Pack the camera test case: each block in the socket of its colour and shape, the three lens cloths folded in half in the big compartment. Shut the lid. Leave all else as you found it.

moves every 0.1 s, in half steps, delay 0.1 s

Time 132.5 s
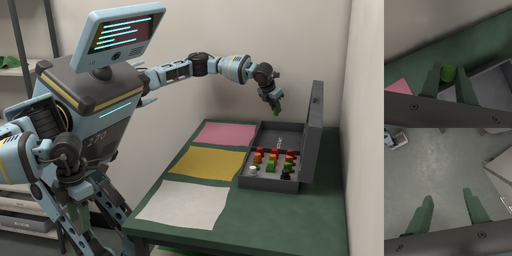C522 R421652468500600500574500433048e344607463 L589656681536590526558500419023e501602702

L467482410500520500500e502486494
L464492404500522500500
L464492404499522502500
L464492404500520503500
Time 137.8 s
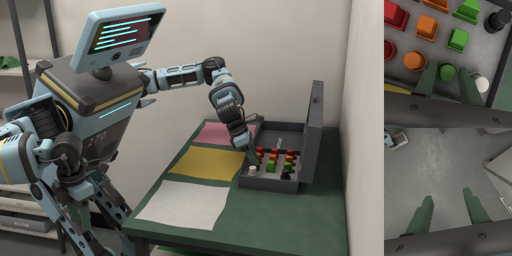C522 R422652468500600500575500433048e345607463 L550665569543590493484500401034e518597648

R515502508500496500500 L493450499502504501500
R519502509500496500500 L486452498505512504500
R523502510500494500500 L477466496506522505500e495474506
R526502513500494500500 L470484495507528504503
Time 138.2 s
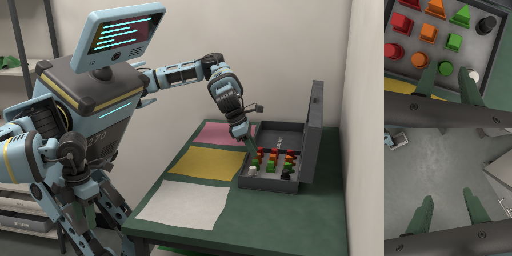C522 R425653470500600500576500435048e348606462 L549655569542590492479501402034e518593650

R529504515500494500500 L466496494509532505500
R534504516500492500500 L466504494510532506500
R539502519500490500500 L464506495509534505500
R541504520500490500500 L463506494508534507500
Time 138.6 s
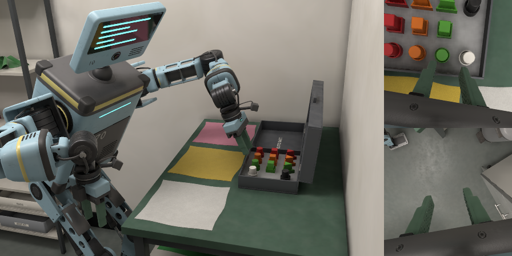C522 R433653473500600500580500440048e358603460 L540653568536593489455506411037e517591651

R542504521501490498500 L463506494508534507500
R545504521501490498500e546484496 L463506494510534506504
R545504521500490500500e551484497 L463506494510534506500
R545504521500490500500e549486498 L463506494509534505500
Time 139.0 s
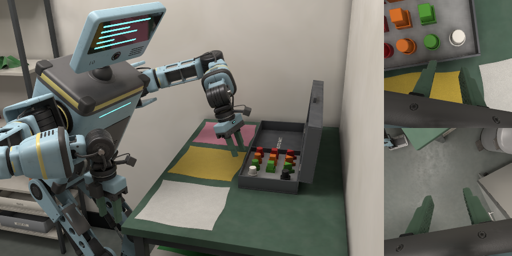C522 R442654478500600500584500446048e368600458 L532654567528595486433509427041e517591651

R544506523500490500500 L463506497509532505500
R545502521498490499500 L463504497508532507500
R545504521498490499500 L463506497509534508500e499498492
R545504521500490500500 L463506497510534506503e499498489
